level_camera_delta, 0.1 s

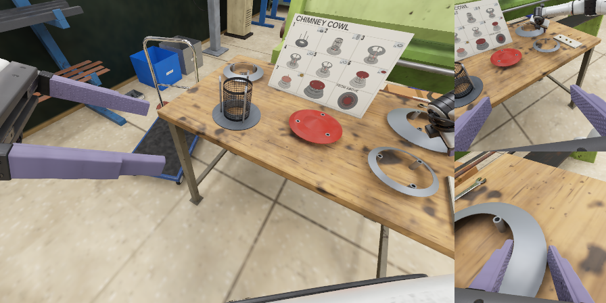R 735 449 415, 71 69 14, -2 22 -98, 56. L -115 177 188, 79 52 31, 41 -8 -91, 128. Base. Camera 474, 0 76 65, 100 0 0

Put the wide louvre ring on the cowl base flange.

R500499500500500500493 L500500500 B500500500
